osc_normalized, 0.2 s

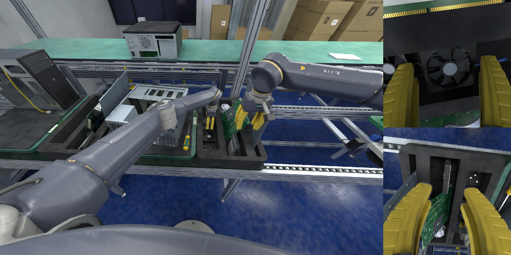R 517 -175 1075, -1 0 -100, -9 100 0, 51. L 760 -25 842, 12 0 -99, 99 8 12, 98. Camera 99 11 1484, 67 9 -74, 14 -99 0

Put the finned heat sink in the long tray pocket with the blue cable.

[0.000, 0.000, 0.000, 0.000, 0.000, 0.000, 0.09, -0.008, 0.005, 0.210, 0.000, 0.000, 0.000, -0.77]
